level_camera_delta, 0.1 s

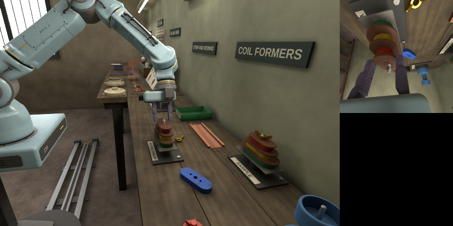R 2 232 564, 10 91 -40, 97 1 25, 38. Camera 1165, 1 36 93, 100 -3 0

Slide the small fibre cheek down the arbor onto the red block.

R500500500500500500515
